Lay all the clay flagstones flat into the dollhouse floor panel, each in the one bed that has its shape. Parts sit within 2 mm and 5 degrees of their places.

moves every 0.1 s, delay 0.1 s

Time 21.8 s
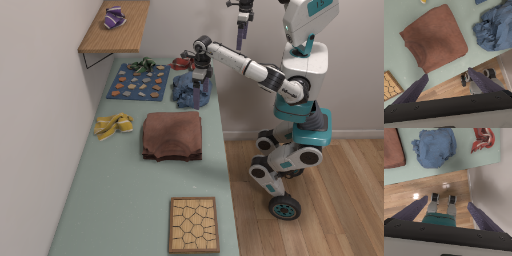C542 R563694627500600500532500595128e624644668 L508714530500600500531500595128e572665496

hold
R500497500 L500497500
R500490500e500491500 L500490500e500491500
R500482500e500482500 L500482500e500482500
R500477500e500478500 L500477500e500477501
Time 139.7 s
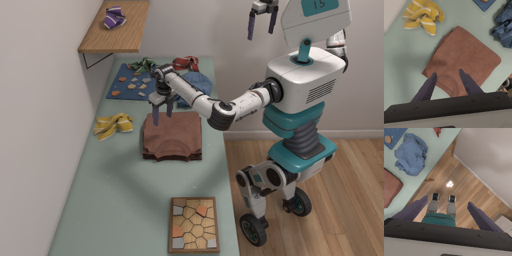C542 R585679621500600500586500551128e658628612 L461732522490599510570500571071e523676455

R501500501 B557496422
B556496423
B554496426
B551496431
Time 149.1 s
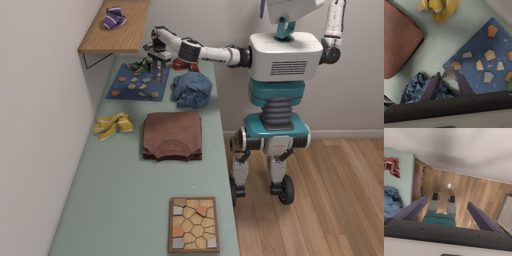C542 R613679678500600500600500507128e675628638 L451740606491599489423500564046e495665548

L500500498 B466499550
B459498558
L500500498 B454497566
B450497571
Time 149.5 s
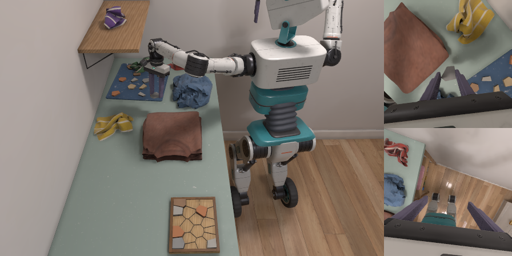C542 R601679662500600500598500522128e668628632 L452740568493599489415500552046e504665517

R500500500 L500499499 B448496575
B447496577
B448496577
B449496574
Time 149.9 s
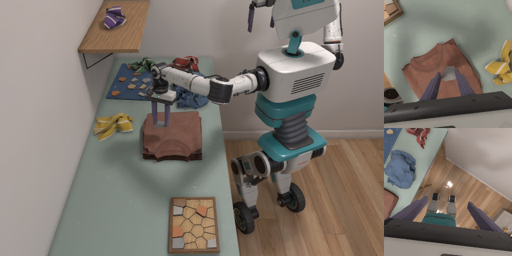C542 R588679635500600500590500543128e660628621 L464740509496599488405500532046e526665472

R500500500 B451497571
B455497565
B460498558
L500500502499500500500 B466498549
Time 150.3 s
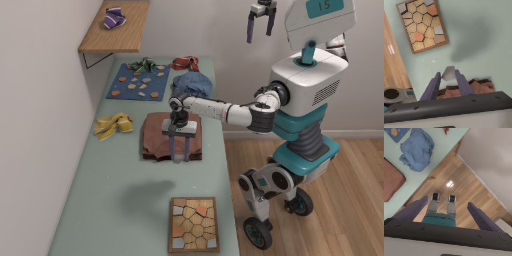C542 R581679607500600500579500562128e654628609 L487740458498599487401500511046e556665435

B473499540
B480500529
R500501502 L499500501 B489500517
L498500502e498504499
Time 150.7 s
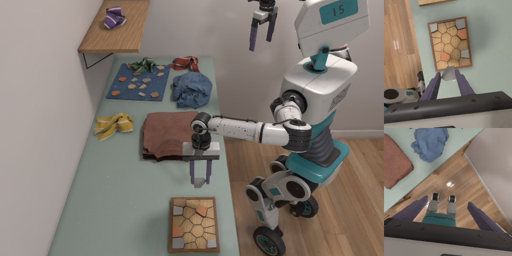C542 R580679591500600500570500571128e653628602 L506740431500599487400499498046e577665417

hold
hold
hold
hold
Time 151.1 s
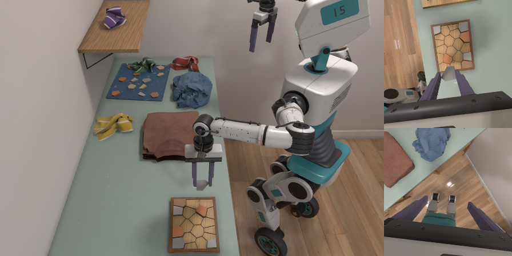C542 R580679591500600500570500572128e653628602 L507740430500599486400500497046e578666415

L500500500
hold
hold
L494503494
L486507486
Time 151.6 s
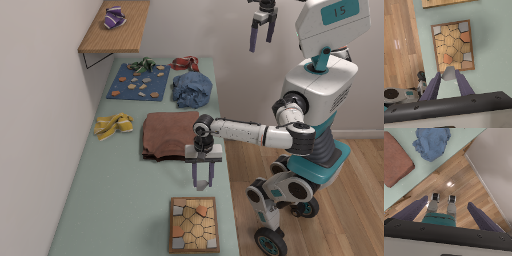C542 R580679590500600500570500572128e653628602 L507740429500599486400500497046e578666415

L478511478
L472514471
L467518467
L466522466
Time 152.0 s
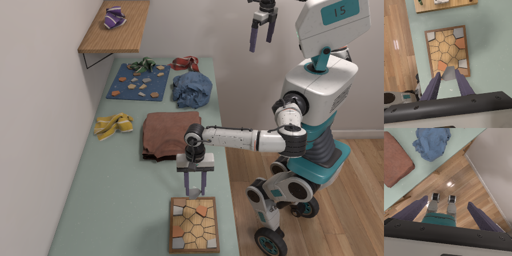C542 R580679590500600500570500572128e653628602 L498744421501599487400500497046e571669416

L471526472499501501500
L479528480
L489525488
L495520495
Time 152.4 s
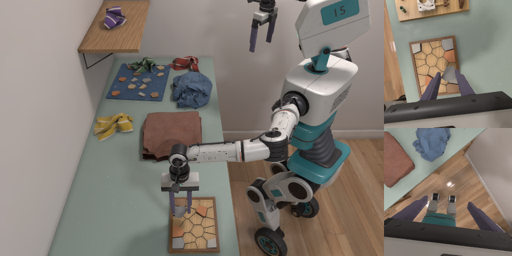C542 R580679590500600500570500572128e653628602 L486755409501599487400500498046e560676417

L498513498
L500508500
L500504500
hold
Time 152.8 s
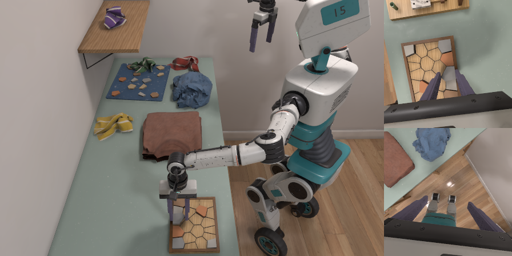C542 R580679590500600500570500572128e653628602 L485762407500599486400500498046e558678418

hold
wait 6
L500500501
hold
L500500501
